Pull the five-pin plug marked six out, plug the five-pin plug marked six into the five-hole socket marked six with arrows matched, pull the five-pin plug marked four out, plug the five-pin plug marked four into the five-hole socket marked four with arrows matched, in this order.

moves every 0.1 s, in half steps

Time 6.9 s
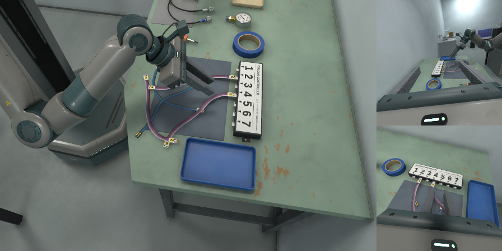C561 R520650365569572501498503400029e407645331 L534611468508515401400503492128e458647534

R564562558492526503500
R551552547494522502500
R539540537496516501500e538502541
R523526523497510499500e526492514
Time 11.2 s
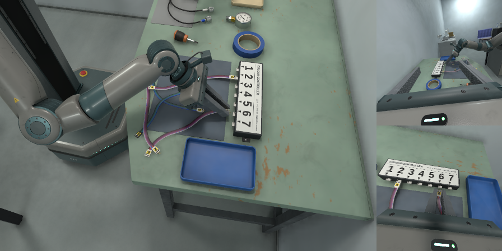C561 R532668355567573490485500401014e411644333 L534611468508514401400503493128e458648534

R503514497
R504506499
R504500499
R504498501
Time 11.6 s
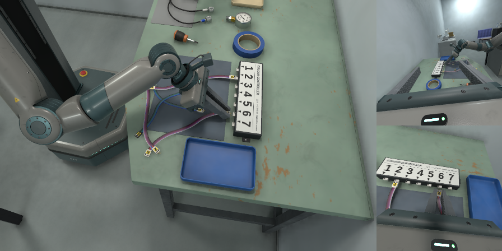C561 R532669355567573490485500401014e411645333 L534611468508514401400503493128e458648534

hold
hold
hold
hold
hold
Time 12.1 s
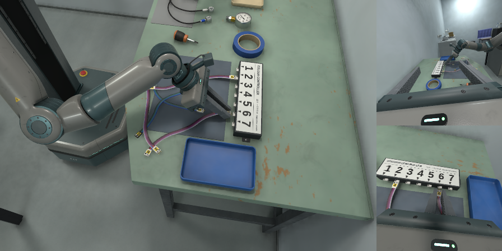C561 R533669355567573490485500401014e411645333 L534611468508514401400503493128e458648534

R499498498
R502498499
R504498499
R508498497
R512498498
R516498496
